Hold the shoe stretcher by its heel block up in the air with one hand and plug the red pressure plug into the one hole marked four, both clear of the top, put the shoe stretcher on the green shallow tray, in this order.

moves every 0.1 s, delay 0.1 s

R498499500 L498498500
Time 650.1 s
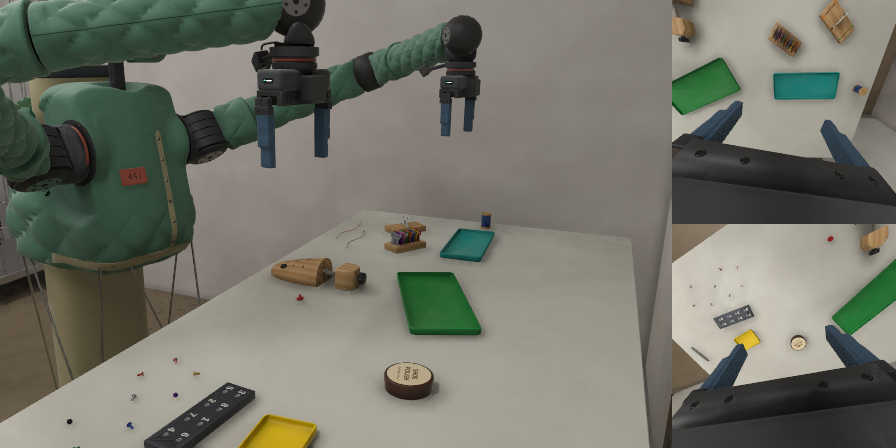C515 R483535469500600500559500581110e357499461 L567540602500600500559500581110e518505718

R498497500 L498497500
R499493500e508498501 L498493500e503496492
R499488500e508492501 L499487500e503490492
R498482500e508486500 L498481500e503484492
R498478500e508483500 L498478500e503481491
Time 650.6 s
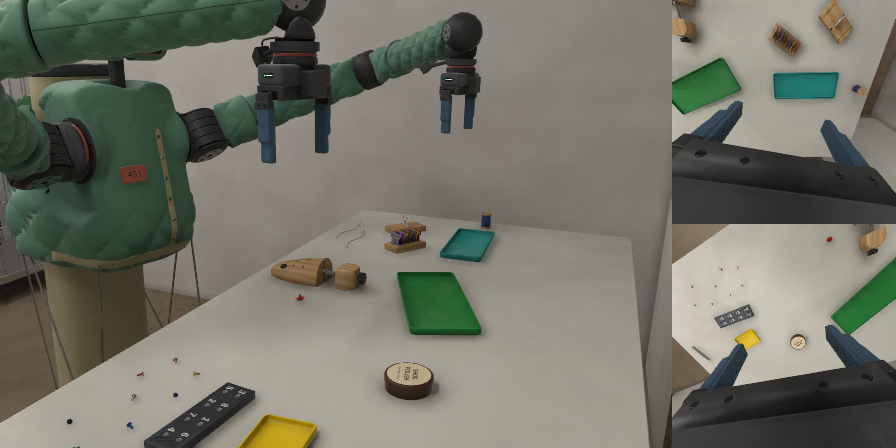C515 R483533469499600500559500581110e357497461 L568537602500600500559500581110e518503718

R498474500e509480501 L498473500e503478491
R498470500e509479502 L499469500e503477490
R498472500e509480502 L498472499e503478490
R499476500e509482501 L498476499e503480491
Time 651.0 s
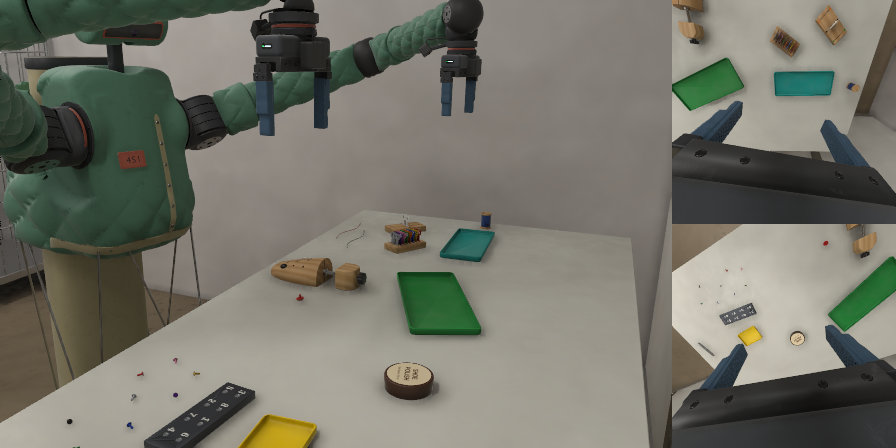C515 R482522469500600500559500581110e357487461 L567527603500600500559500581110e518493718

R499478500e509482501 L498477500e503480491
R499479500e508482501 L499477500e503480491
R498478500e508483501 L498478500e503481491
R498478500e508483501 L498478500e503481491
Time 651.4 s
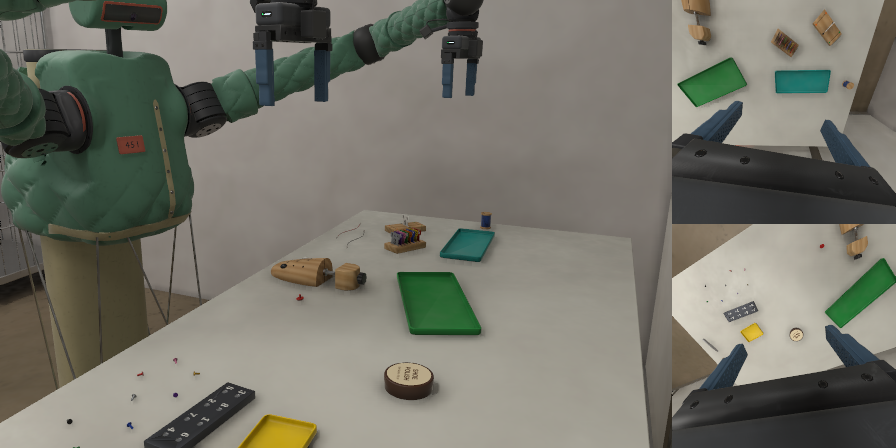C515 R483513469500600500559500581110e357478461 L567518602500600500559500581110e518484718

R498479500e508483501 L498479500e503481491
R498481500e508484500 L498480500e504482491
R498477500e509482500 L498477500e504480491
R498476500e509481501 L499475500e503478491
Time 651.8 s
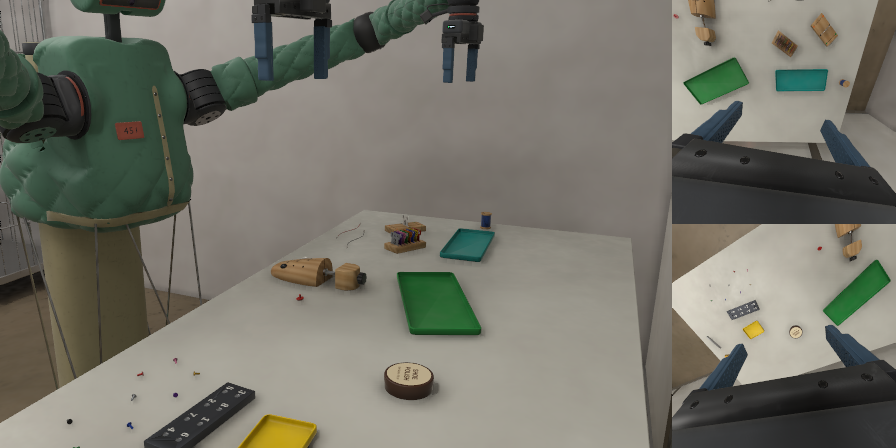C515 R483505469500600500559500581110e357470461 L567509602500600500559500581110e518476718

R498476500e509481501 L498475500e503479490
R498478500e509482501 L498477500e503480490
R498478500e509482501 L498477499e503480490
R498478500e509483501 L498477499e503480490
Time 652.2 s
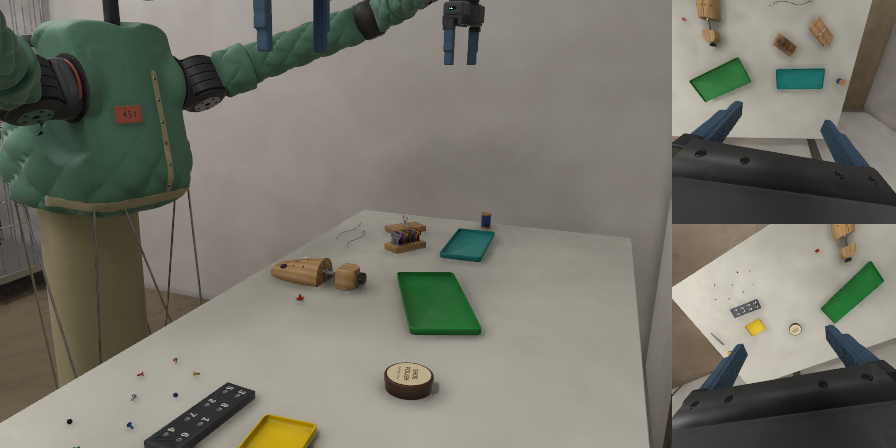C515 R483495469500600500559500581110e357460461 L567500603500600500559500581110e518466718

R498478500e509483501 L498478500e504481490
R498479500e509483501 L498478500e504481491
R498481500e509483500 L498480500e504481491
R498485499e509486500 L498485500e504483491
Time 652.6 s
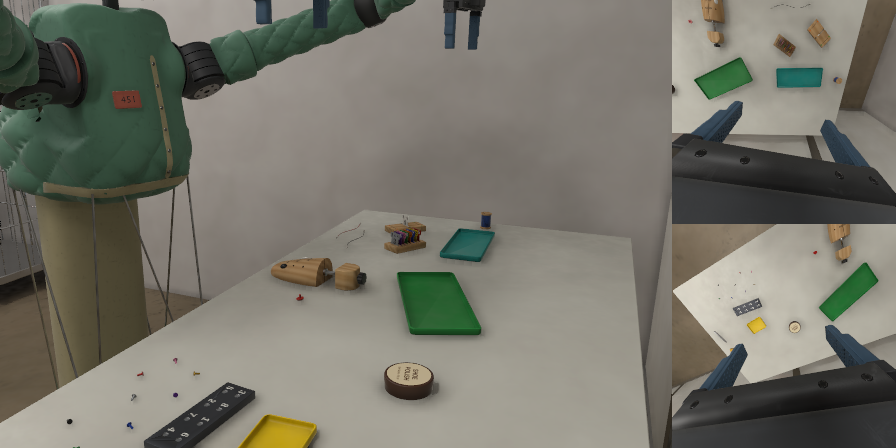C515 R483487469499600500559500581110e357451461 L567491602500600500559500581110e518458718

R498491499e509494500 L498492500e503491491
hold
hold
hold
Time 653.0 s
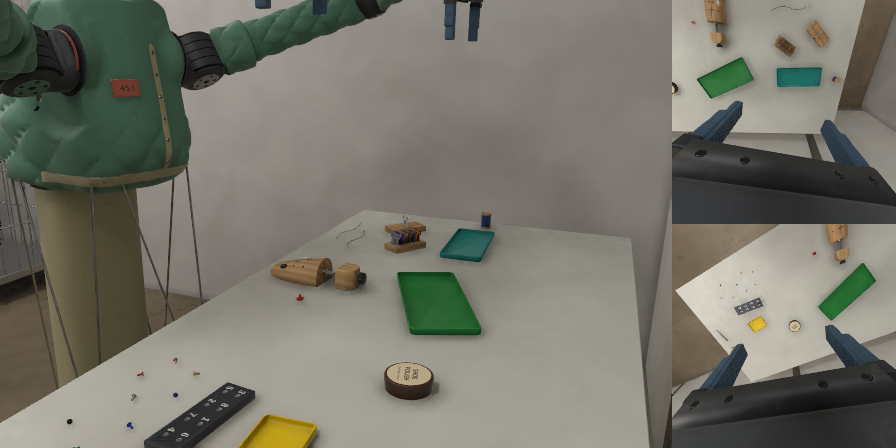C515 R482483469499600500559500581110e357447461 L567488602500600500559500581110e518453719

hold
hold
R497504504500500500476
R498513508500500500460
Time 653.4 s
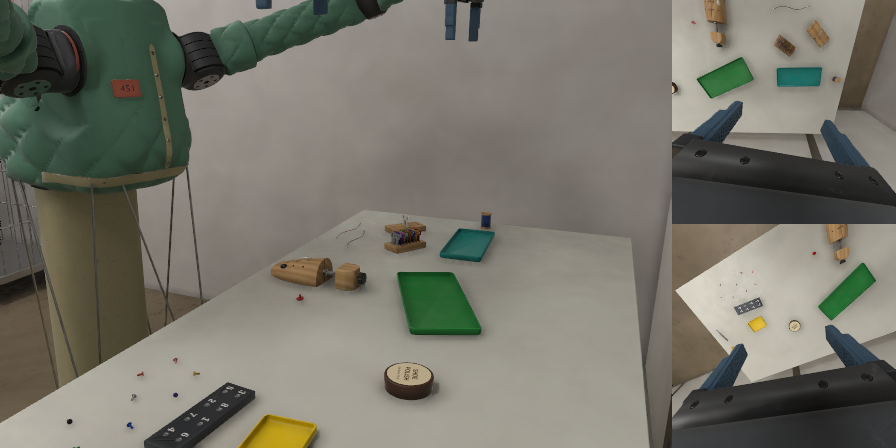C515 R483483469499600500559500581110e356447461 L567488602500600500559500581110e518453719

R498526514500500500460
R497537520500500500460e507515496
R497544524500500499472e507516496
R496549528500500499478e509519495
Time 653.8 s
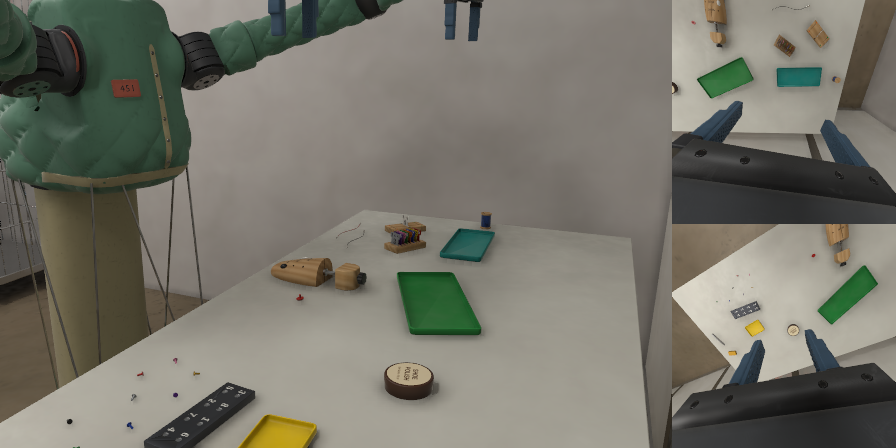C515 R482491474499600500559501581057e356450459 L567488602500600500559500581110e518453719

R496550529e513520496
R497549529e514520497
R497550528501500500500e516523497
R497551529e517522498
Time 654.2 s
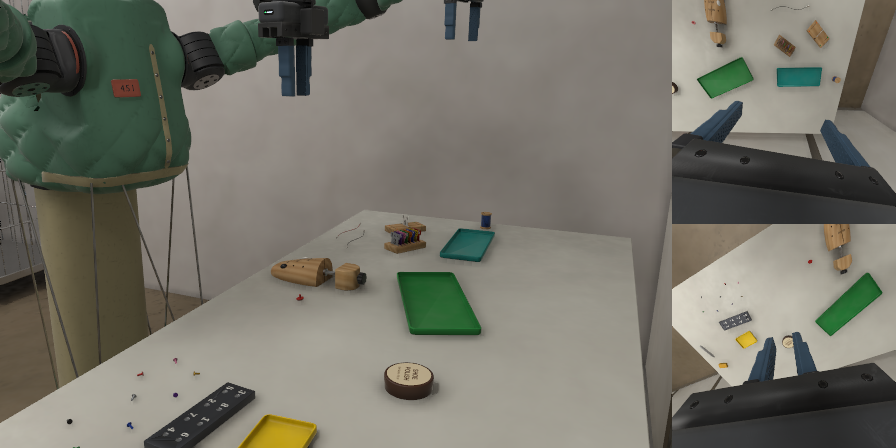C515 R482515487500600499559501581025e357457457 L567488602500600500559500581110e518453719

R497551528e518521499
R496551529e518522499
R496551529e520523500
R497551529e522524501
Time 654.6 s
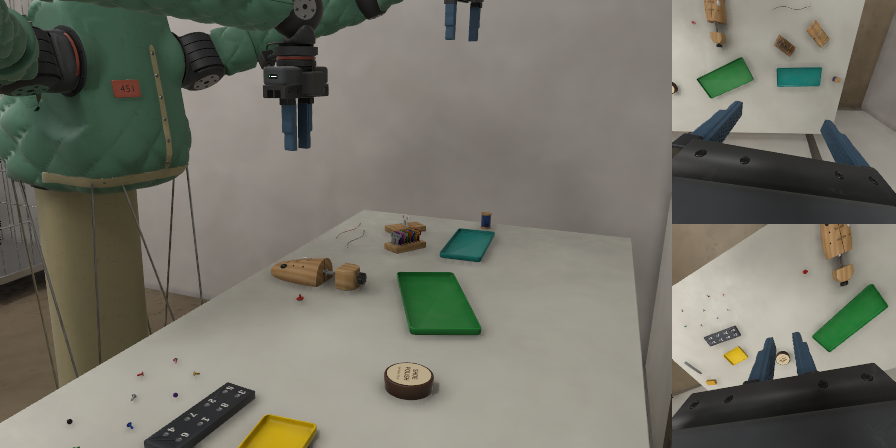C515 R481537499500600500559500581025e362465456 L568488602500600500559500581110e518453719

R497551528e524525502
R497551529e525526503
R497551529e526528504
R496550529e527527506
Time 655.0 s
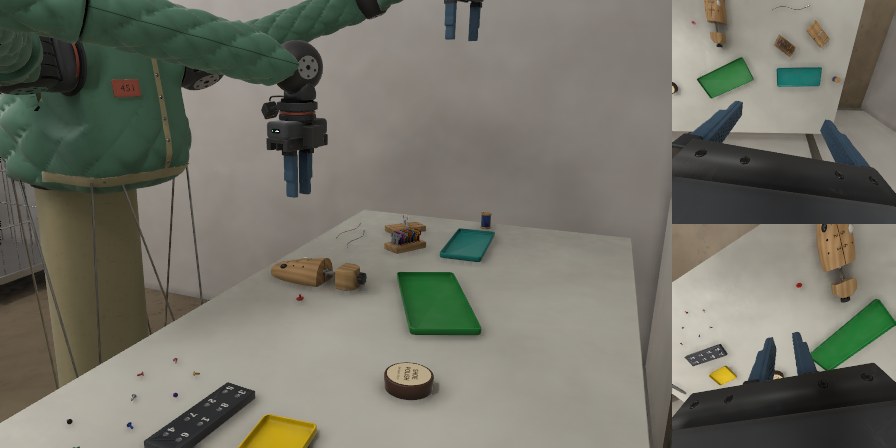C515 R480559511500600500559500581025e370473456 L567488602500600500559500581110e518453719

R496550528e527527507
R497551527e526528507
R497547522
R498543517
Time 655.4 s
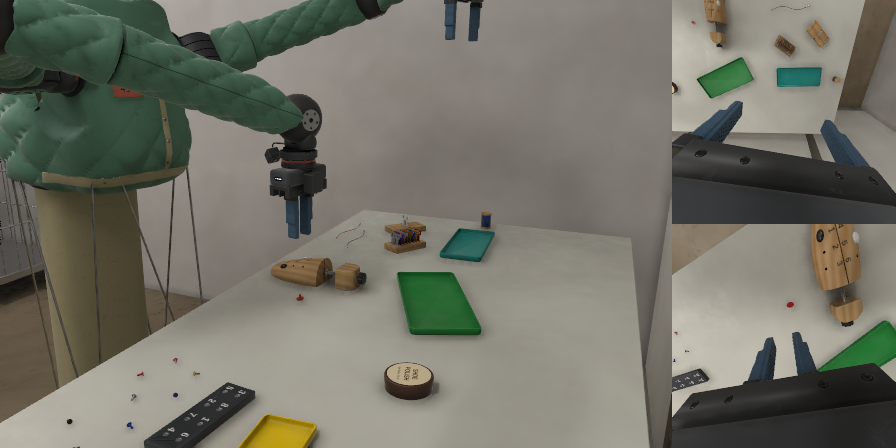C515 R480579522500600500559500581025e379483459 L567488602500600500559500581110e518453718

R498538510
R498531505
R498521501
R499512500
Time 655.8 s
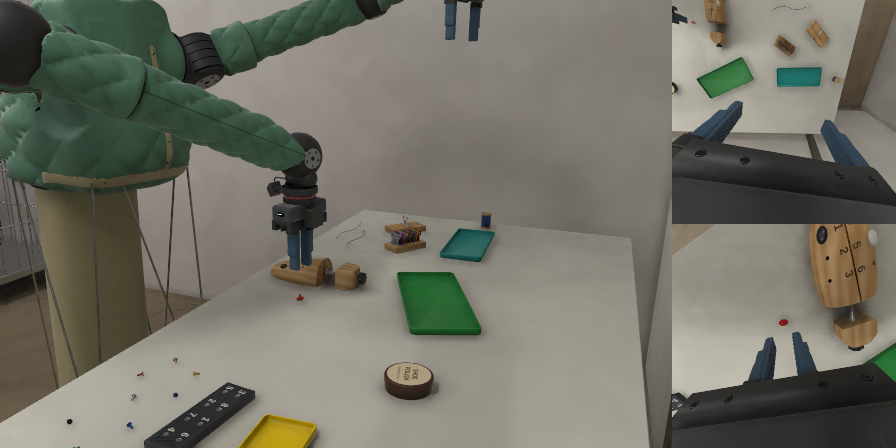C515 R479598528500600500559500581025e384493460 L568488602500600500559500581110e518453718

R499505499
hold
hold
hold
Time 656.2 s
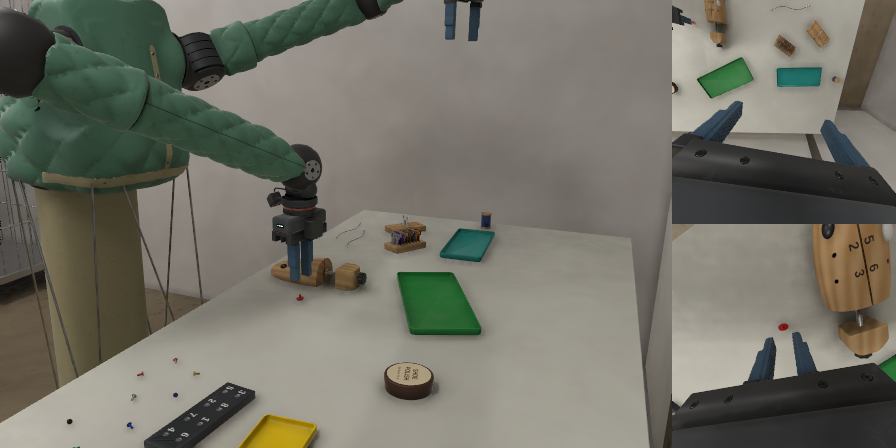C515 R479602528500600500559500581025e385495460 L567488602500600500559500581110e518453719

hold
hold
R497497500
hold
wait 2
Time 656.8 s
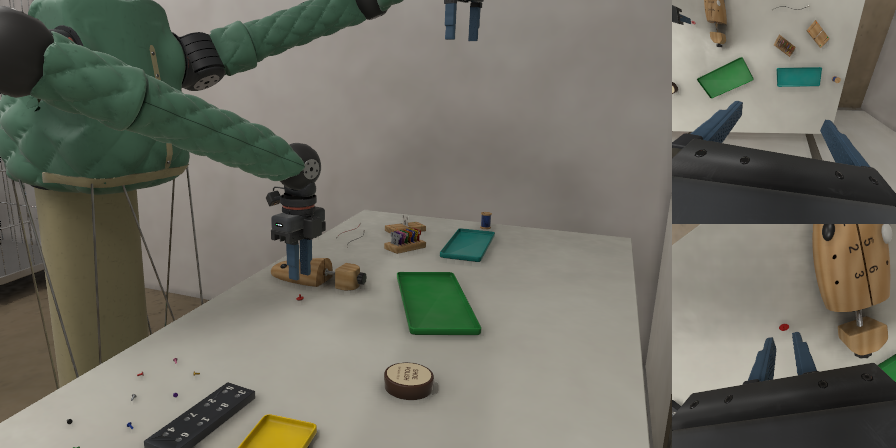C515 R479602528500600500559500581025e385495460 L567488602500600500559500581110e518453718

R499502500500500500496
R499506500
R498511500e508508502
R498515500
R499517500
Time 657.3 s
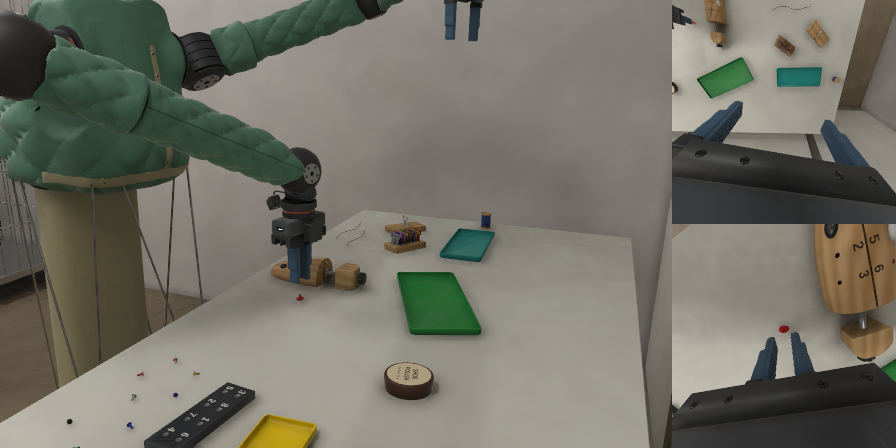C515 R479605528500600500559500581021e385496460 L567488602500600500559500581110e518452718

R499516500
R499511500
R499506500
R499502500
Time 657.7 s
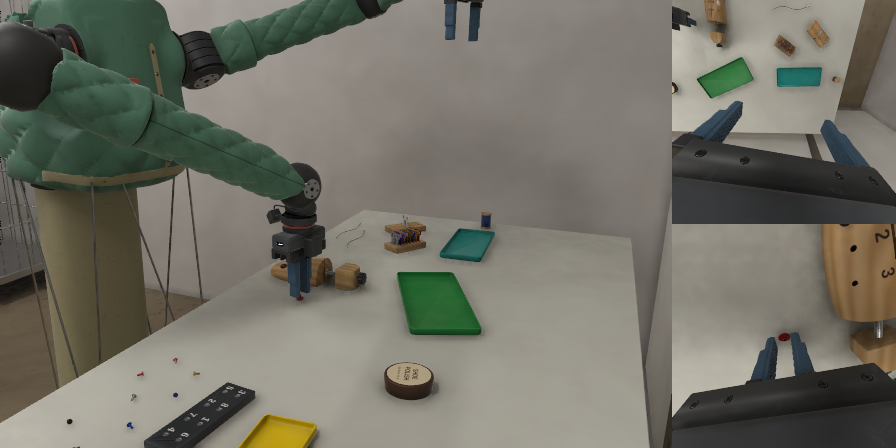C515 R479612528500600500559500581021e387500461 L567488602500600500559500581110e518452719

hold
R499499500500500499496
hold
R498499500
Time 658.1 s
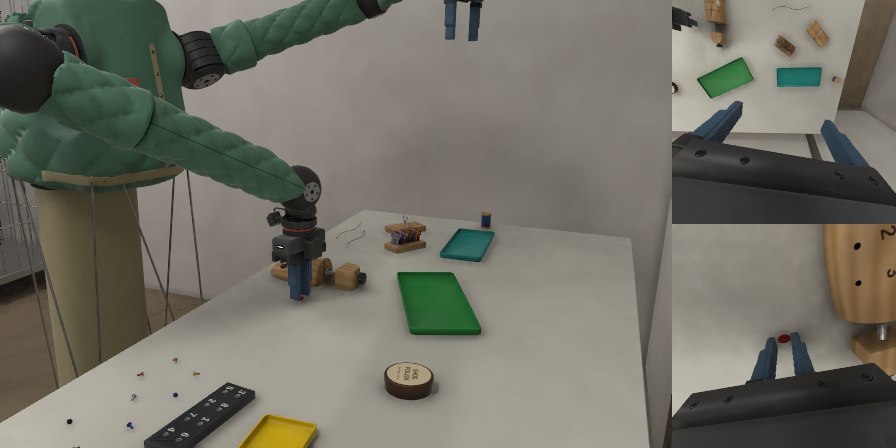C515 R479612528500600500559500581021e387501461 L567488602500600500559500581110e518452719

hold
R499499500500500500484
hold
hold
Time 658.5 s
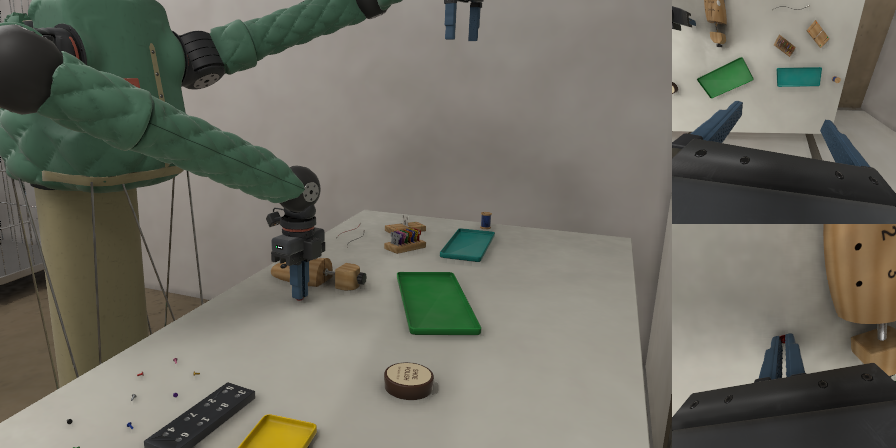C515 R479613528501600500559500581003e387501461 L567488602500600500559500581110e518452719

hold
hold
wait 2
R498495500 L495503498498501501469
R498490500 L492510496494503503460
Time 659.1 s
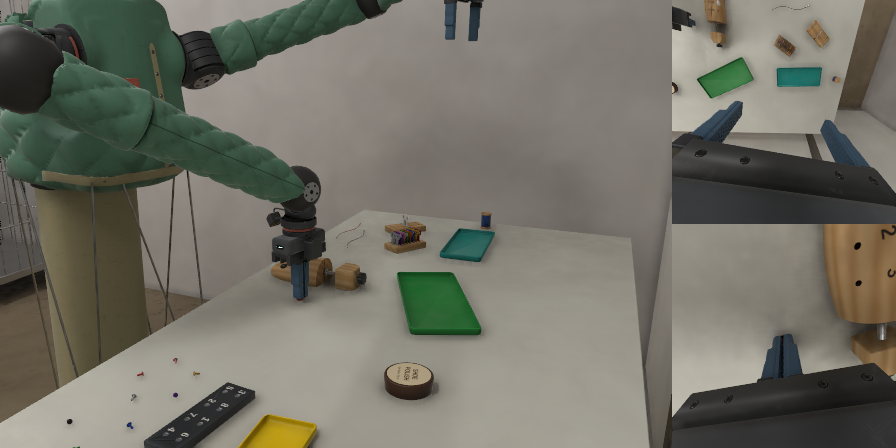C515 R479613528500600500559500581003e387501461 L567488602500600500559500581110e518452719

R499481500 L486521492489507506460
R500473501501501500500 L481530489484510508460
R502470503504502498500e497490499 L477539486480512510460
R503472507507504496500e491496496 L474542485477513511471e504540516
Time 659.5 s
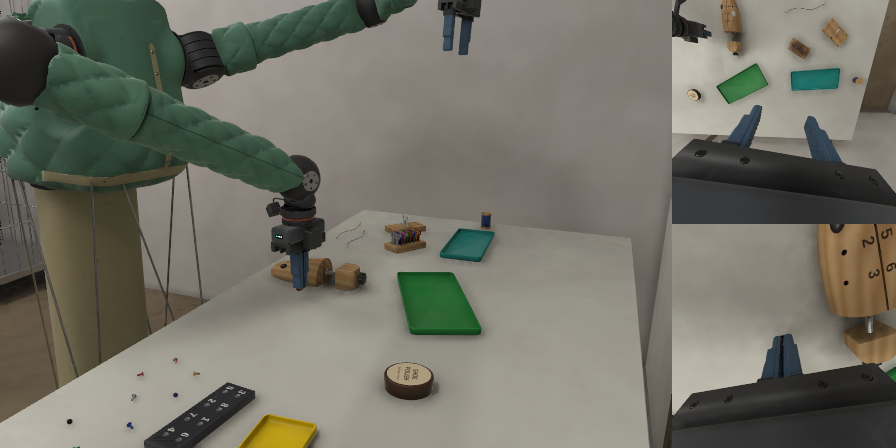C515 R479606528501600500559499581003e385497460 L563496599492599486565516574051e519460724

R507477511513506493500e485509493 L474542484476513511500
R511480515518509490500 L473540483475513510500
R512486517521510488500 L473542483475512509500
R514485519523511487500 L474541484474511508500e501542511
